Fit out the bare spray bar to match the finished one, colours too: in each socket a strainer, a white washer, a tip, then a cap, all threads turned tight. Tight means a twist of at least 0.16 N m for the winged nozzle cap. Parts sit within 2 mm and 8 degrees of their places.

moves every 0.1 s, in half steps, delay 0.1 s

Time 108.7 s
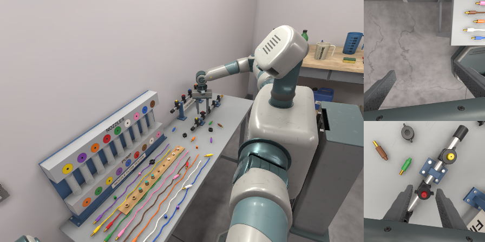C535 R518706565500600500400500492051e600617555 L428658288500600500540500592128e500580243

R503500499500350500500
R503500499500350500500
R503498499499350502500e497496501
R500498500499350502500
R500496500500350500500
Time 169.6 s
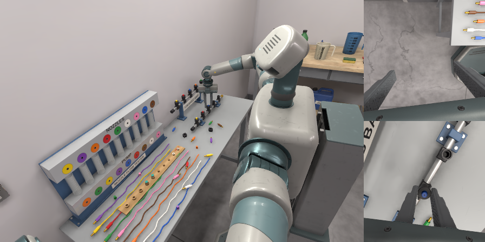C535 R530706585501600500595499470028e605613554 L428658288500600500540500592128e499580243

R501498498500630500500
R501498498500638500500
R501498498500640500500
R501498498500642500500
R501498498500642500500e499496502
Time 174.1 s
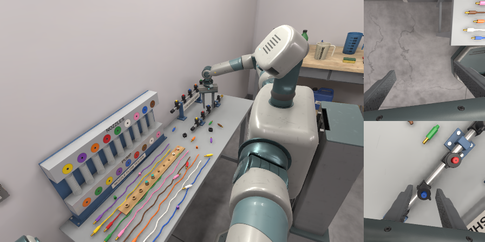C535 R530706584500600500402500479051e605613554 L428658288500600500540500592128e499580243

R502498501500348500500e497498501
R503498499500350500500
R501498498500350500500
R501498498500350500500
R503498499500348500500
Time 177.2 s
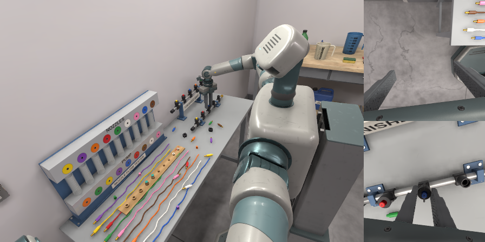C535 R530706585500600500588500547028e605613554 L428658288500600500540500592128e499580243

R501500498500640500500
R501500498500644500500
R501500498500644500500
R501500498500644500500e495496502 Le497502503
R501500498500644500500
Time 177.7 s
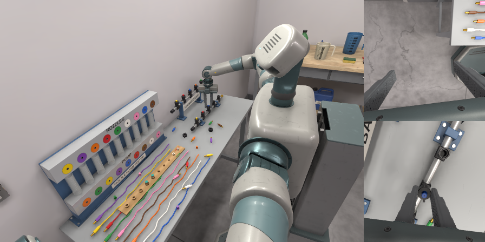C535 R530706585500600500590500457028e605613554 L428658288500600500540500592128e499580243

R501500498498644499500
R501500498498644499500
R501500498498644499500
R501500498500644500500
R501500498500644500500
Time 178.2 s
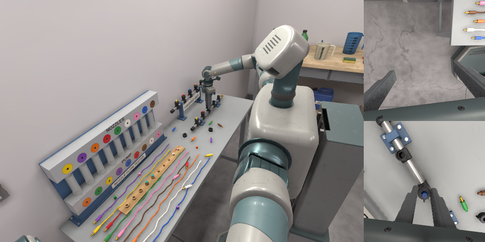C535 R530706585500600500515500401028e605613554 L428658288500600500540500592128e499579244

R501500498499646502500e497496503
R501500498499646502500
R501500498499644502500
R501500498500644500500
R501500498500644500500
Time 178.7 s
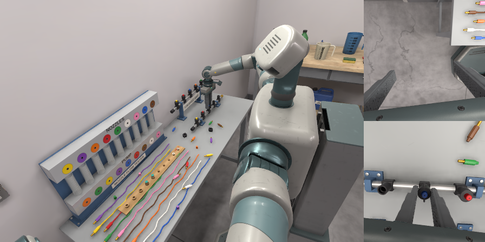C535 R530707585500600500427500432028e605613554 L428658288500600500540500592128e499579244

R501500498500644500500
R501500498499644502500
R501500498499644502500e497498503
R501500498500642500500
R501500498500632500500
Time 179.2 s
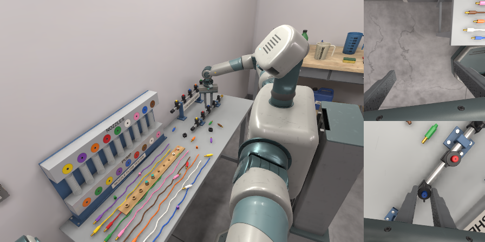C535 R530707585500600500402500522028e605613554 L428658288500600500540500592128e499579244

R501500498500618500500
R500498500500594500500
R502498501500570500500
R503498499500542500500
hold
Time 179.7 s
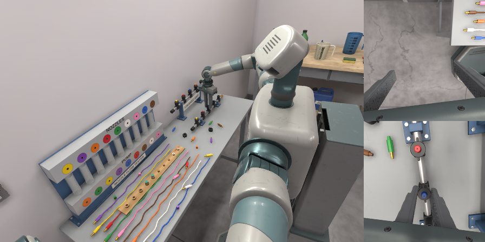C535 R530707585500600500435500576028e605613554 L428658288500600500540500592128e500579244

R503498499500512500500
hold
hold
hold
hold
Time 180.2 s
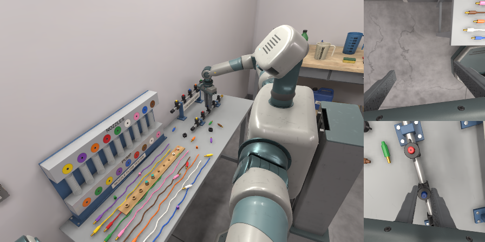C535 R530707585500600500442500582028e605613554 L428658288500600500540500592128e500579244

hold
hold
R504498500
hold
hold
R504498500500502500510
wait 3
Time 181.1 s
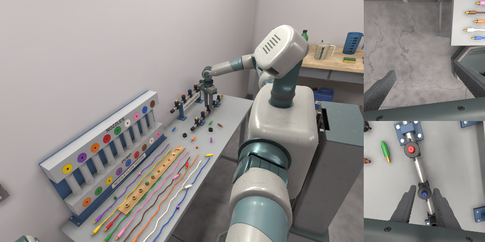C535 R530707585500600500443500582038e606613554 L428658288500600500540500592128e500579244

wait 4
R501498498
hold
hold
R501486498
R501472498
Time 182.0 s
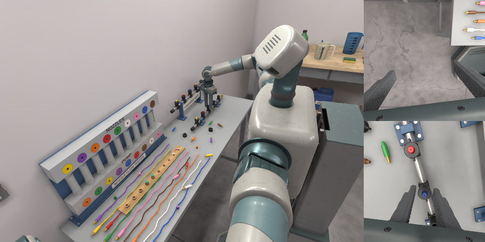C535 R530707585500600500443500582038e605613554 L428658288500600500540500592128e500579244

R501460498
R498454495
R489456477500498500500
R475460455500494500500
R458472425500490500500e480490504
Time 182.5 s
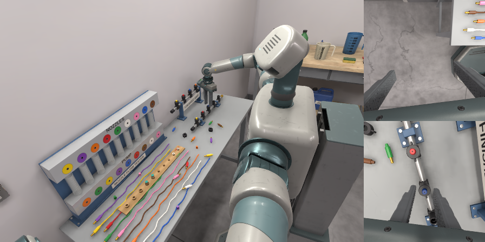C535 R529699583500600500443500582038e607612554 L428658288500600500540500592128e500579244

R443484401500484500500e466488506 Le497500501
R434494386500480500500
R431500378500476500500
R428502374498474499500
R429502372498472499497
